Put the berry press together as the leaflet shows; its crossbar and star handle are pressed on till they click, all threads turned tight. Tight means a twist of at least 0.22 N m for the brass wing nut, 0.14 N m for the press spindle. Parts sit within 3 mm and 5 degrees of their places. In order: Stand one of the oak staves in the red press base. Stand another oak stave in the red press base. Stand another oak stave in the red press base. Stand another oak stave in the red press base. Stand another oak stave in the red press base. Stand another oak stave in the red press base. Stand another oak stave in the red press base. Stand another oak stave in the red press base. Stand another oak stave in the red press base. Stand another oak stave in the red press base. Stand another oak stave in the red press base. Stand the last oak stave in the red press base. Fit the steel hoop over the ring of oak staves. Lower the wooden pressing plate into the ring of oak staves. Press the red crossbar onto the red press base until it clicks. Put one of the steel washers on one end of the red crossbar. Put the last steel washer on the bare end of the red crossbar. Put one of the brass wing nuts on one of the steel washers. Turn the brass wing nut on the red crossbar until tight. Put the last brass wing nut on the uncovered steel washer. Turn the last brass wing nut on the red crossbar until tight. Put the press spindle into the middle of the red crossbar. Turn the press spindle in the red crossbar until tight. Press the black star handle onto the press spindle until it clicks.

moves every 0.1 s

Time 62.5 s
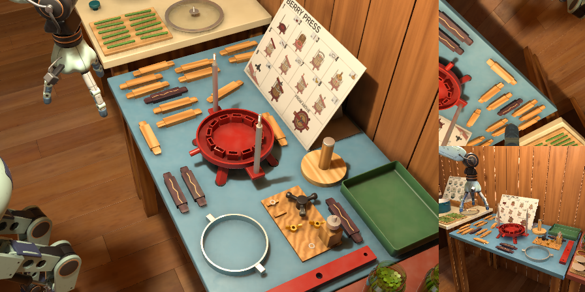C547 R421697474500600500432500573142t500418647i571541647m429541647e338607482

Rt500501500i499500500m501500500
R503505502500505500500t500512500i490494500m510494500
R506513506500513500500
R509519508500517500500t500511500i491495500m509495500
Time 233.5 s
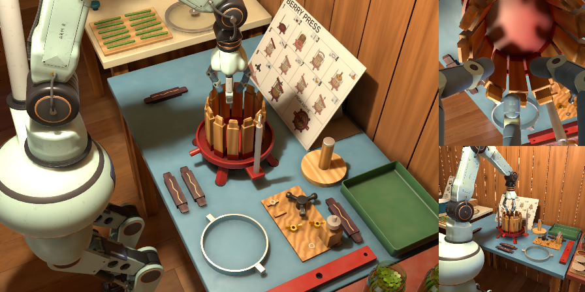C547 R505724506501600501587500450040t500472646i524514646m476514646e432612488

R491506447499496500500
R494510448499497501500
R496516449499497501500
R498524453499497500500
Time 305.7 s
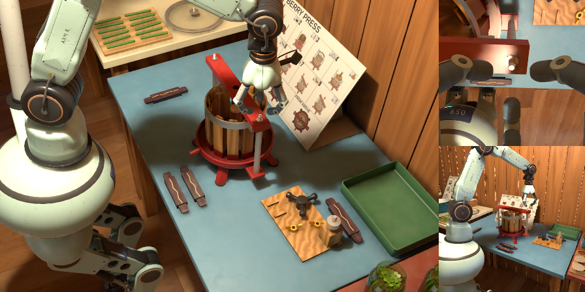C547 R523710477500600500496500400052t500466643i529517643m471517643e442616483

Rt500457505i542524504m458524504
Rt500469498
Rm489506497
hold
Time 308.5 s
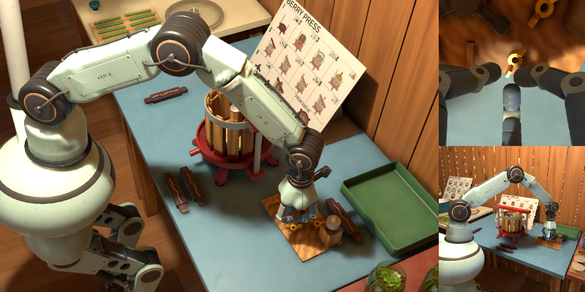C547 R545770439500600500513500401012t500480644i510505641m491505642e481654461

R501506498i511507505
hold
hold
Ri502501501
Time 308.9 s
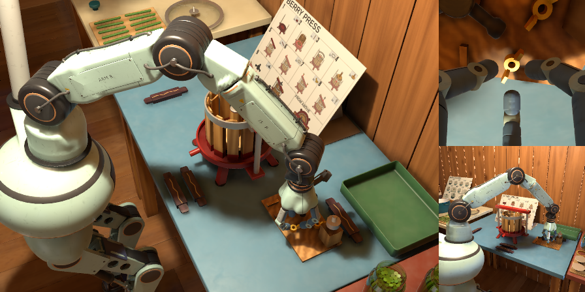C547 R546773438500600500513500401031t500476646i520512646m480512646e481655461

hold
hold
R501509500
R501517500
R501518501
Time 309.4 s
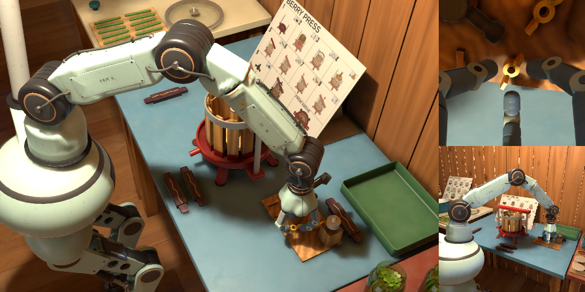C547 R546776438500600500513500401032t500476646i521512647m480512646e483658461

R501512500
R500507500
hold
hold
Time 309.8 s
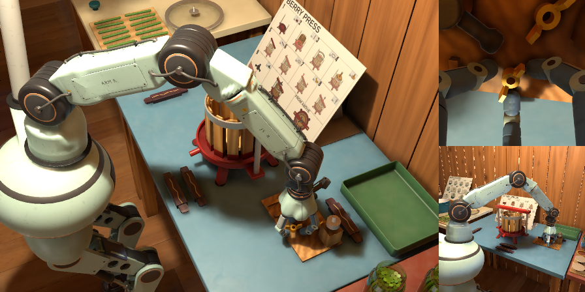C547 R546780438500600500513500401032t500476646i521512647m480512646e484660461

Rt500504500i496498500m503498500
hold
Rt500504500i496497500m503498500
Rt500504500i496497500m504498500
Rt500504500i496497500
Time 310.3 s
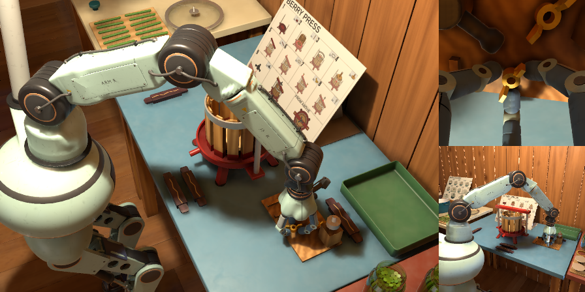C547 R546780438500600500513500401024t500481646i517510647m483510646e484660461

Rt500504500i496498500m504498500
Rt500504500i496498500m504498500
Rt500499500i495498500m504498500
Rt500499500i500500499m504497500
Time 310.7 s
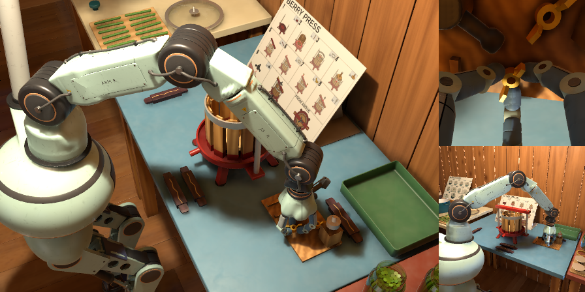C547 R546780438500600500513500401017t500484647i514508647m486509647e484660461

Ri501500500m504497500
Rt500501499i498499499m501499499
Rt500506498i493495497m505497497
Rt500510496i487492494m509494494
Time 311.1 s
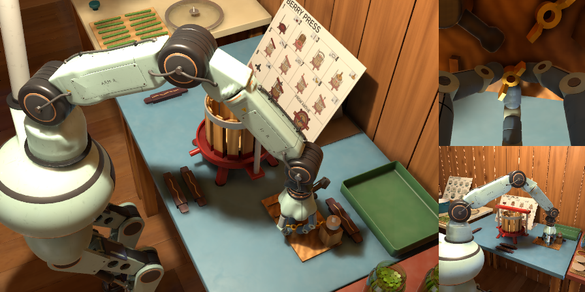C547 R546780438500600500513500401015t500483646i513508647m488507646e484660461

Rt500512495i485491492m512492493
R500500500
R500496500i487491492
R500492500m512494493
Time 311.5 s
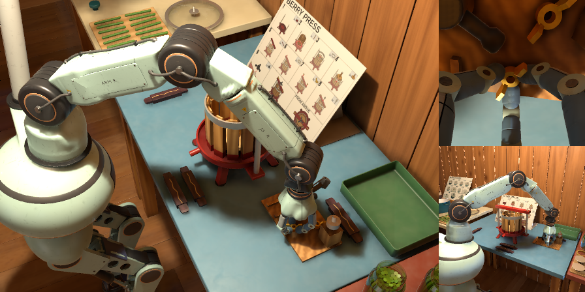C547 R546779438500600500513500401012t500484646i511508646m489506646e483659461

R500486499t500509496i490492494m510496495
R500482499t500507497i492493495m508497496
R500481500
R500484501
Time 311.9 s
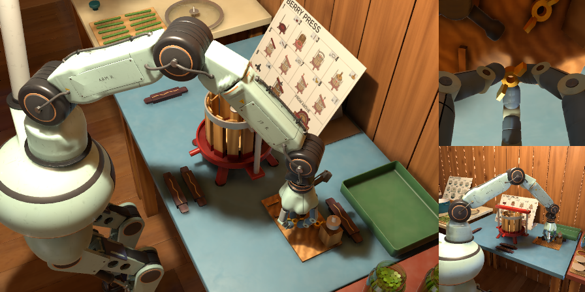C547 R546772438500600500513500401013t500484646i512507646m489506646e481655461

R501491500i491492495
R500497500
hold
R500500500
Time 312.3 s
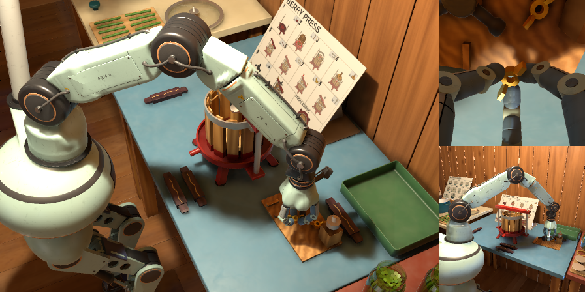C547 R546770438500600500513500401013t500484646i512507647m489506646e481653461

R500499502500499500500
R501490514500493500500
R502479527500486500500
R502472538500480500500t500508496i490491494
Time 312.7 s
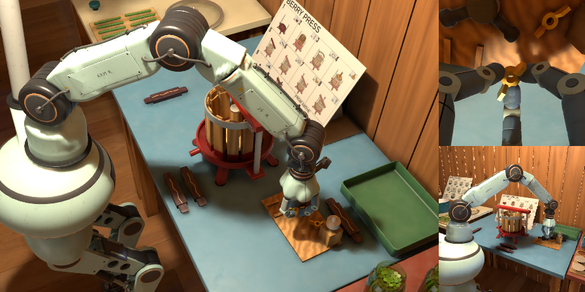C547 R547765444500600500523500403013t500484646i512507647m489506646e479650465

R502470544500477500500t500509496m508496496
R500469546500475501500i489491493m509496496
R497469545500475501500t500510495i487490492m510495495
R495469545500474500500t500511494i487490491m511495494
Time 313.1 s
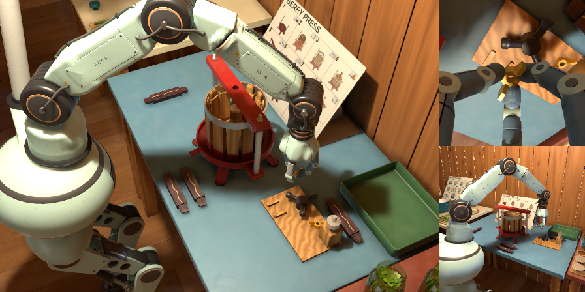C547 R547752464500600499557499418013t500484646i512507646m489506646e474641475

R494468545501474500500t500511495
R491469544501474501500
R488470544500473501500
R486470543500472500500
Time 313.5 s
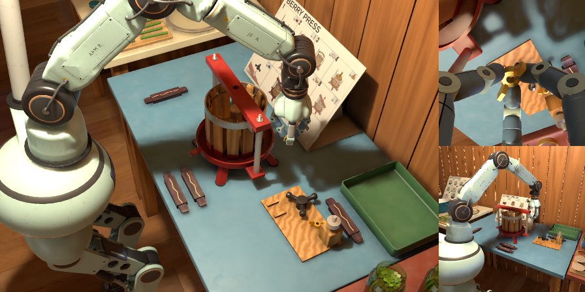C547 R543738484500600500585499448012t500484646i512507646m489506646e466633484

R484470542501472500500
R481471542501472501500
R478474541500472501500
R474476542500470501500m510494495
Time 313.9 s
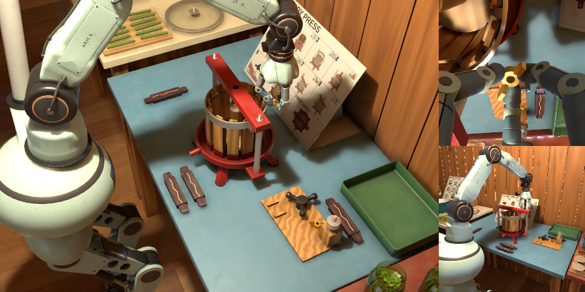C547 R534725502500600500599500488012t500484646i512507646m489506646e456625491

R470480541500470501500
R467481540500469500500
R465482538501470500500
R463483535501471501500
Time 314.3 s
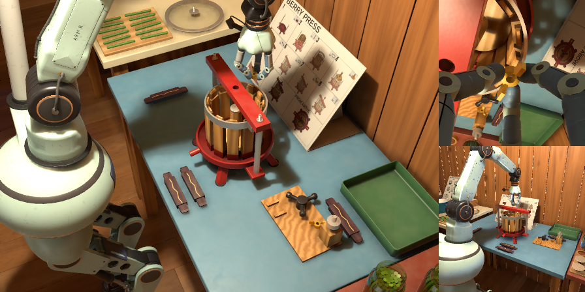C547 R520717520501600500594499535012t500484646i512507646m489506646e443618494

R461483534500471501500
R460484532500471501500
R460485529500473501500
R466490522500479501500
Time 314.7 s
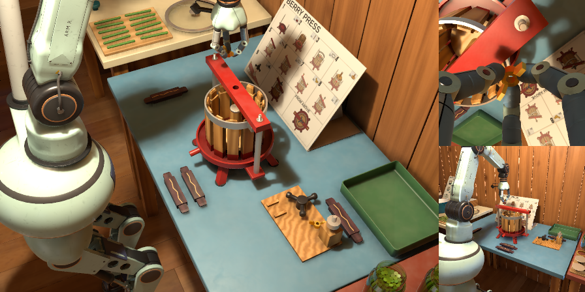C547 R505710532501600500574500568012t500484646i512507646m489506646e431613494

R474496515500485501500
R487499508501492501500
R496500502
hold
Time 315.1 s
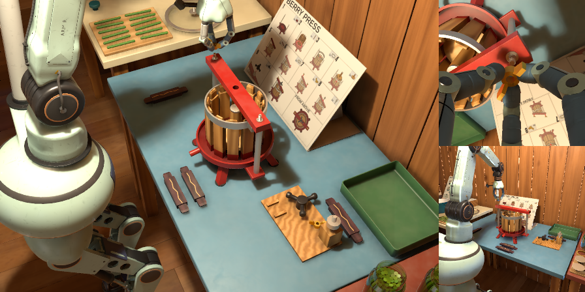C547 R495708538500600500559500581012t500484646i512507646m489506646e428611493

Ri487489492m510495495
R501501500
R500507501
R499513502
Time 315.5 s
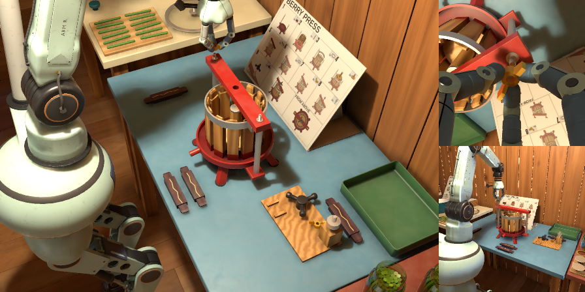C547 R495710538500600500559500580012t500484646i512506646m489506646e428612494

R500512501
R501508500
R501505500
R501503500
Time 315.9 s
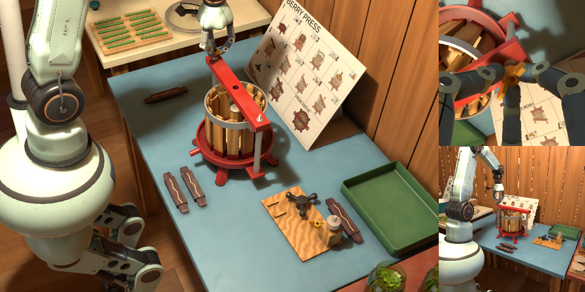C547 R495714539500600500559500580012t500484646i512506646m489506646e430612495

R501502500
R501501500
R501502500
hold
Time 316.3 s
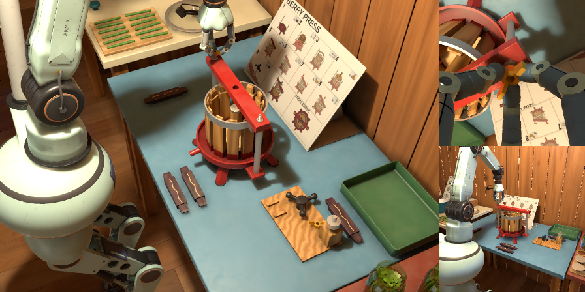C547 R496714539500600500559500580012t500484646i513506646m490506646e430612495

R500502500
R500502499
hold
hold
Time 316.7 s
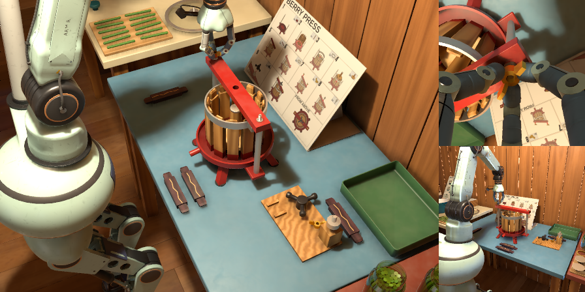C547 R495715539500600500559500580012t500484646i513506646m490506646e430613495

R500503500
R500506500
R501506500
R501504500i486489491m508495496
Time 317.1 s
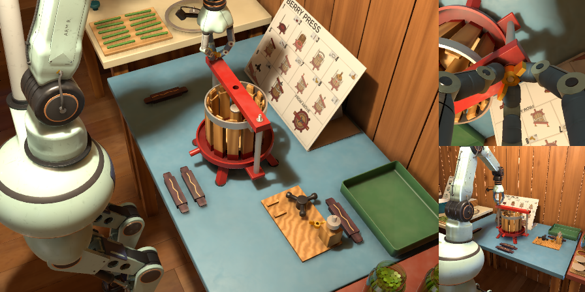C547 R495716539500600501559500580012t500484646i513506646m490506646e431613495

hold
hold
R500504499500524500500
R500504499500549500500
R500504499500558500500
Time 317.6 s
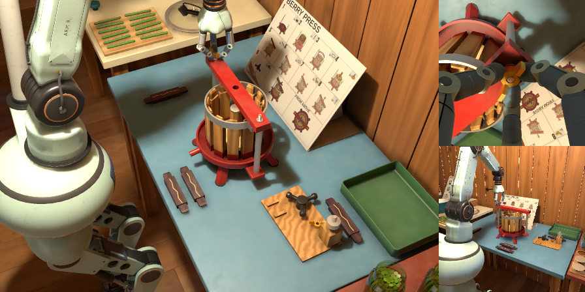C547 R495716538500600501584499554012t500484646i513505646m490506646e431613495

R499504499500559501500
R499504500500560501500
R499504500500560500500
R499504500500560500500
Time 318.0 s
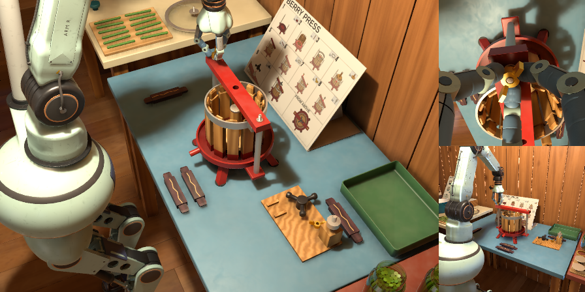C547 R495716538500600500595500469012t500483646i513505646m490506646e430613495

R499504500500560501500
R499504500500560501500i486491491m507493495
R499504500500560500500
R498503500500560500500i486495493m506490495
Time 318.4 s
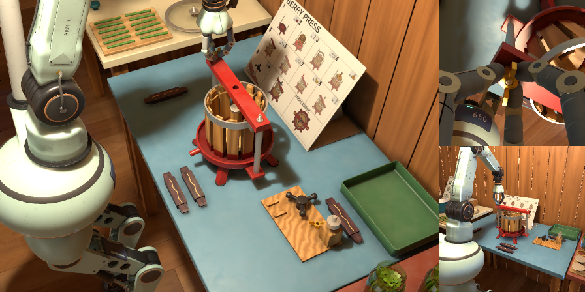C547 R495717538500600500534500406012t500484646i512503645m490508646e430613495

R499503500500559500500
R499503501500560501500
R499503501500557501500
R500503501500535500500i487495494m507489495
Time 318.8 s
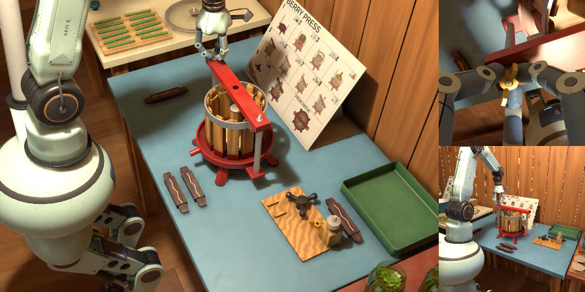C547 R495717538500600500459500409012t500484646i511504645m489508646e430613495

hold
R500502501500502500500
Ri488495494m507488495
R500503501t500509496i491497495m507493496
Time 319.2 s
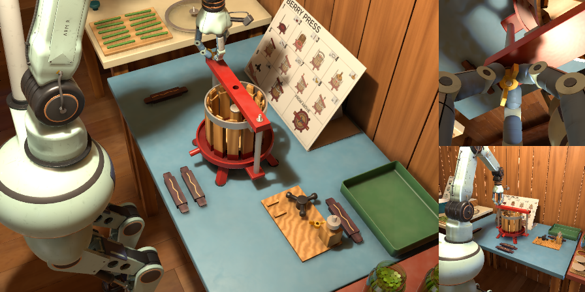C547 R495717538500600500441500419012t500484646i511504645m488508646e430613495

Rt500503499i497499499m502497499
Rt500499500i501500500m500501500
Rt500497500i503501500m497502500
Rt500495500i504502500m496502500
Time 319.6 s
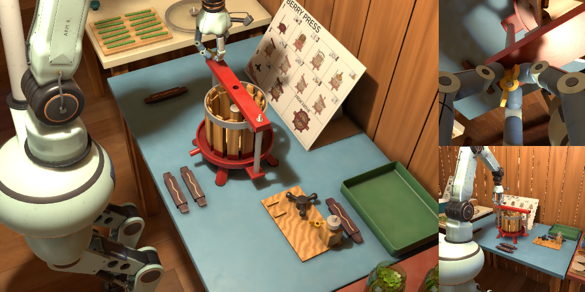C547 R495717538500600500441500419015t500483646i512505645m487509647e430613495

Rt500482499i517511500m483508499
Rt500485500i517511501m481509499
Rt500490500i513509501m484507500
Ri505504501m494502501
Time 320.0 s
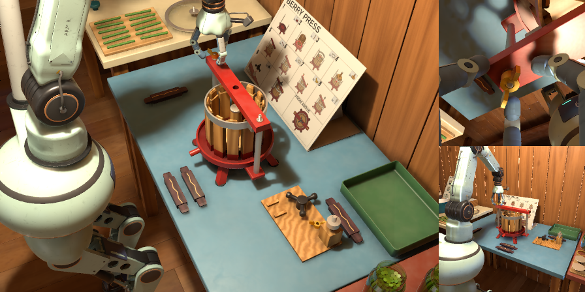C547 R495717538500600500441500419050t500467646i528515646m471517646e430613495

Rm500500501
hold
R500499499m502499500
R499499499i500501500
R498498498
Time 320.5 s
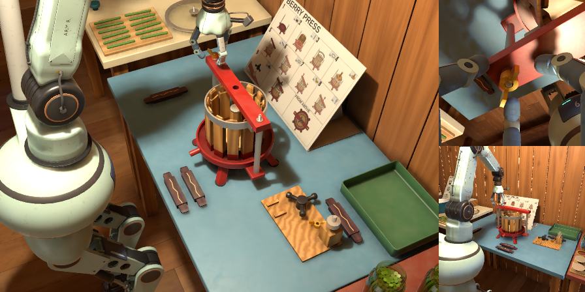C547 R495717538500600500441500419051t500467646i529516647m471517647e430612495

R497498497
R496497496
R496496496
R496496496
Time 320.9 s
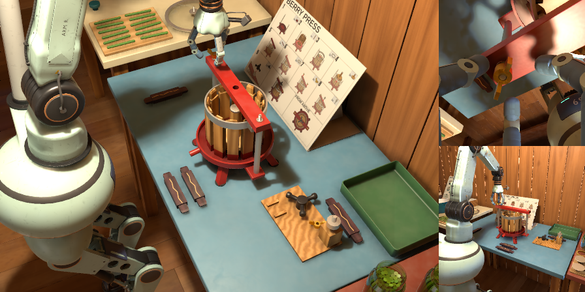C547 R493716536500600500441500419050t500467646i528517647m471516647e428612494

R498497495500499500500
R504498490500492500500
R510499486500484500500
R510500484500480500500
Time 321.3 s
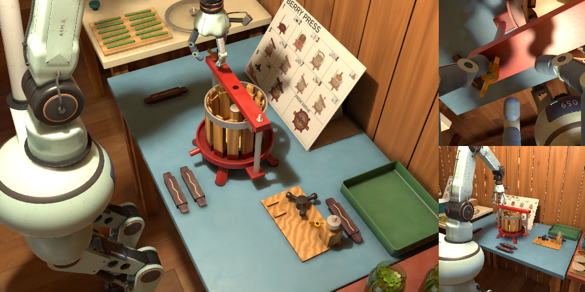C547 R495715532500600500451500413050t500467646i528517647m471516647e428611492

R506501484500479500500
R499501486499480500500
R494500489499480500500
R491500494500480500500t500504499
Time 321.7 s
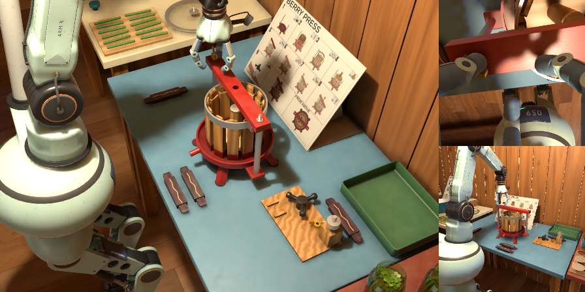C547 R495715526500600500481500402052t500464647i528517647m471516647e426611491

R488500499500480500500
R489500505500480500500
R492500509500479500500
R499500513500480500500t500498501
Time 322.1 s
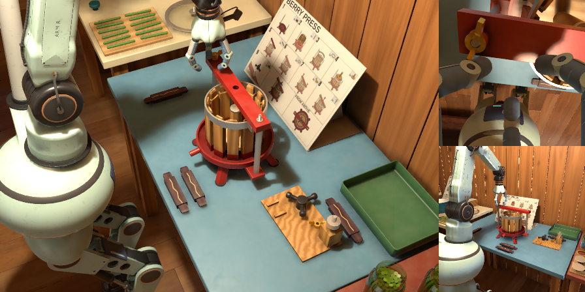C547 R491715527500600500511500401048t500470646i528517647m471516647e424610490

R504501515500480500500t500497501
R510501516500480500500t500496502
R515500514500480500500t500495502
R518500511500480500500t500495501
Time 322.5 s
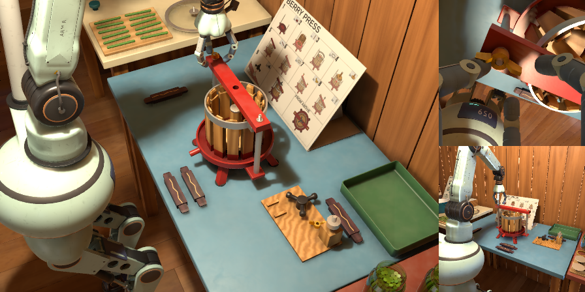C547 R495715534500600500541500409049t500468647i528517647m471516647e429612493

R520501508500481500500
R520501503500480499500t500498500
R518500498500480499500
R514500493500480500500t500502499
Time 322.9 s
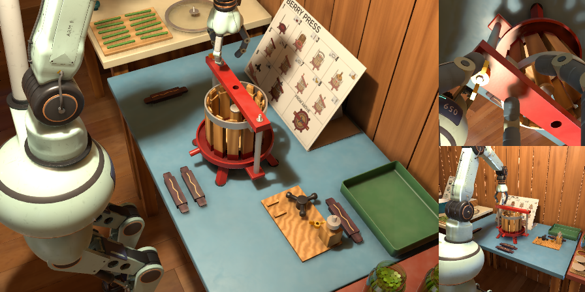C547 R503715535500600500567500426053t500462648i528517647m471516647e434614496

R509500490500481500500t500504499
R503500489500481500500t500506499
R497501488500480500500t500507499
R489501489500479500500
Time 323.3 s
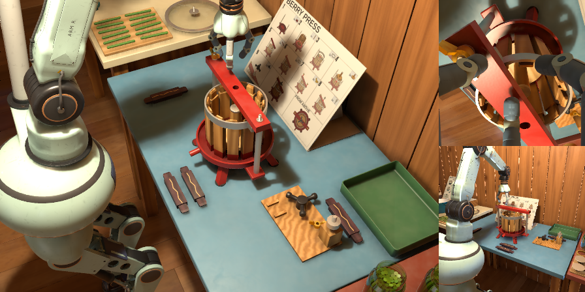C547 R505715532500600500586500448051t500467647i528517647m471516647e435614495

R487500496500479500500
R487500503499479500500t500499500
R488501509499480500500t500497501
R490501515500480500500t500496501
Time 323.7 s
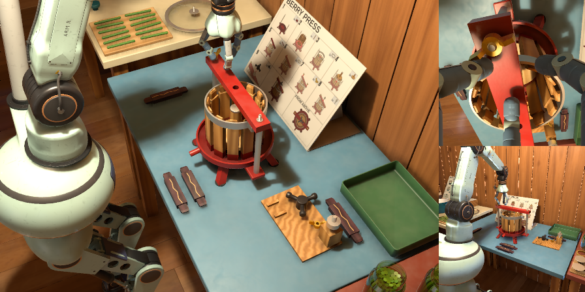C547 R500715532500600500597500477047t500471646i528517647m471516647e432613494

R493500518500480500500t500495501
R498500521500481500500t500494501
R502500522500480500500
R506500520500480500500t500497501
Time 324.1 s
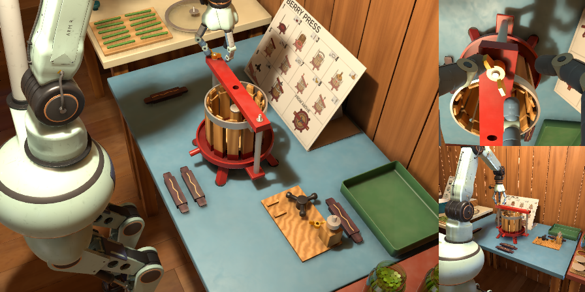C547 R499715541500600500600500508052t500465647i528517647m471516647e433614497

R509500516500481500500
R512501510501481500500
R513501505501480500500t500503499
R512500499500480500500t500505499
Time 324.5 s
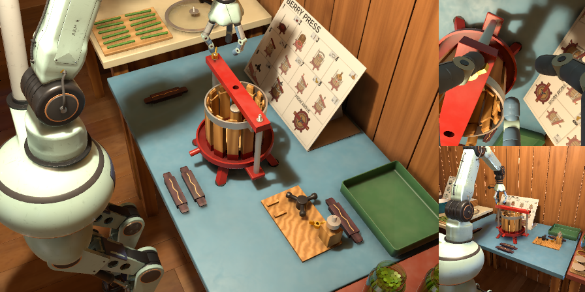C547 R503715546500600500593500538054t500462648i528517647m471516647e437617500

R509500493500480499500t500506499
R506500486500480499500t500505499
R500500486500480500500
R493501489500479500500
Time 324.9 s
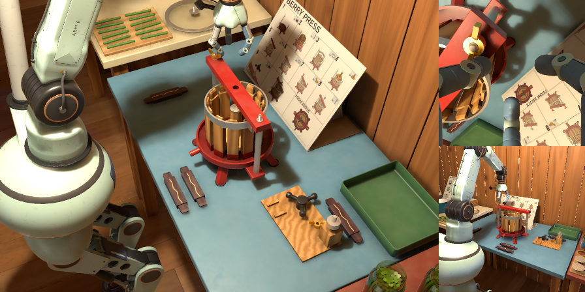C547 R505715543500600500580500560049t500470646i528517647m471516647e438616499

R488501492500480500500t500497501
R483501496499480500500t500496501
R480500501499480500500t500495501
R480500507500480500500t500495501
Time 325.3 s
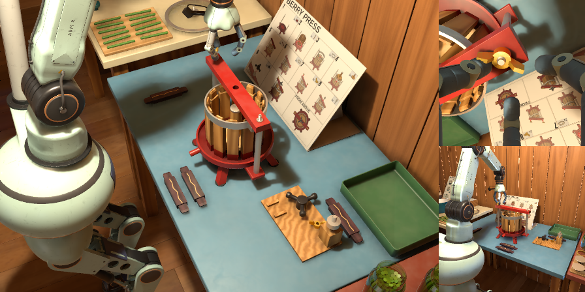C547 R499716541500600500554500584049t500469646i528517647m471516647e433614497

R481500511500480500500t500495501
R484501514500480500500
R489500515500481500500
R495500515500480500500t500501500
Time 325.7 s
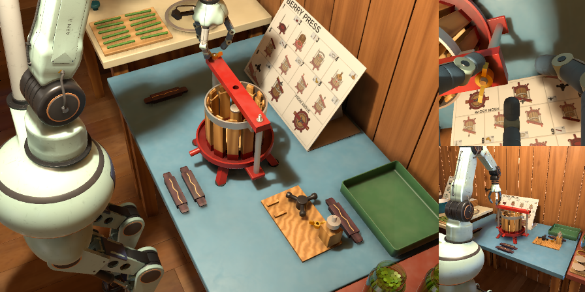C547 R492716545500600500530500596053t500463647i528517647m471516647e430613497

R501500514500480500500t500503499
R506500511500480500500t500505499
R509500507501482500500t500506499
R509500503501488500500t500505499
